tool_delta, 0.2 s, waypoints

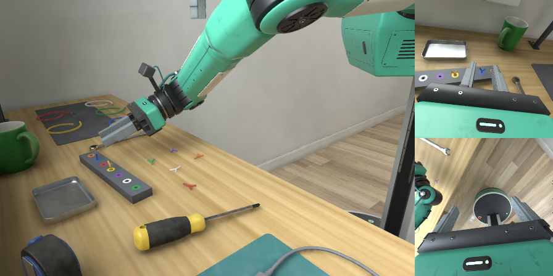R -23 -23 880, 0 100 0, 16 0 99, 110. L -225 222 578, -84 37 -40, -43 -1 90, 33. Camera 286, -1 37 93, 100 4 0

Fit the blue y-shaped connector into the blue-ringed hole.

R500500500500500500500 L523501474500500500508
